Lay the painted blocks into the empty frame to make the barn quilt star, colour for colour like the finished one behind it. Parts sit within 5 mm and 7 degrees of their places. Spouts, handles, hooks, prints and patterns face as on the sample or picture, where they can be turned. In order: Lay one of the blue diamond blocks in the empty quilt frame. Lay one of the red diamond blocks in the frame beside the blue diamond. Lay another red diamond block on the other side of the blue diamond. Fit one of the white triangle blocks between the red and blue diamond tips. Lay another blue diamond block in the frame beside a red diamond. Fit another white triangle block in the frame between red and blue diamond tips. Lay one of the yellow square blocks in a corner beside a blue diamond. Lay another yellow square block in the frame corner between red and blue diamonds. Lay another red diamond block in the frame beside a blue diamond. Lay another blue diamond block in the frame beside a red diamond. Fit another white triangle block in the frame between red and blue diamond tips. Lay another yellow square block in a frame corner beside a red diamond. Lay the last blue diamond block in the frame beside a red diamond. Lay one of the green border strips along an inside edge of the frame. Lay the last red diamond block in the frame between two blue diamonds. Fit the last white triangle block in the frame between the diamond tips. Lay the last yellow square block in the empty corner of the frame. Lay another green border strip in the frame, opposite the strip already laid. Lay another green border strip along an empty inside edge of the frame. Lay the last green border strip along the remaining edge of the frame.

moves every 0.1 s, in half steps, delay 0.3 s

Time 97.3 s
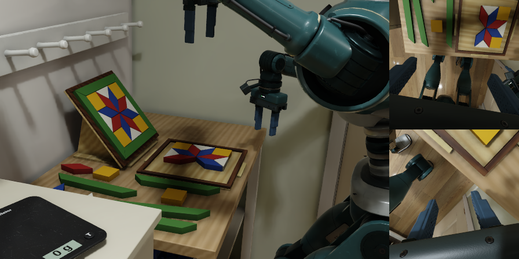C520 R561615573500600499443500582052e626577607 L505538525500600499545501589110e498495452

B499508427
B499507432
B499507438
B500506444
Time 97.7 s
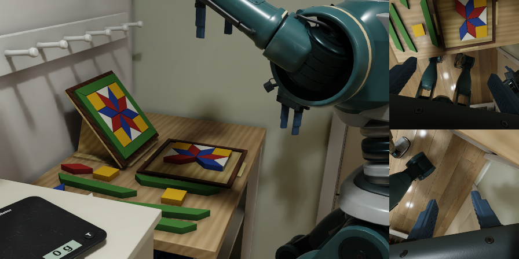C520 R581615576500600499464500593052e652577594 L515538543499600499565501576110e491495474

B500505451
B500504459
B499504467
B499503475
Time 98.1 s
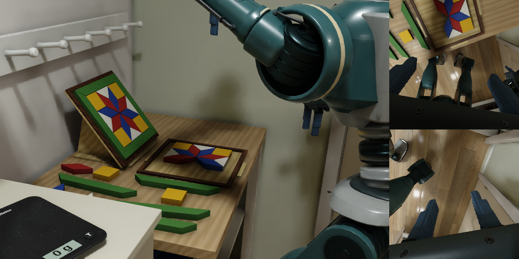C520 R597615576500600500482500598052e670577580 L526538556499600500578501563110e489495492

B500502484
B500501492
hold
hold
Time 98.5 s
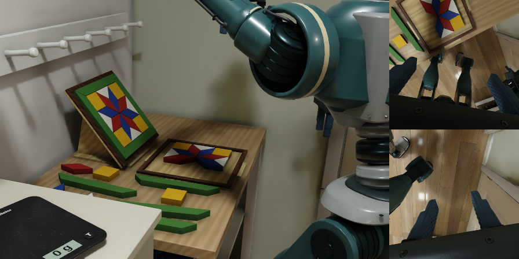C520 R605615575500600500492500600052e678577571 L533538562499600500584501555110e490495502

hold
hold
L497506495500502500460
L492518487500504500460
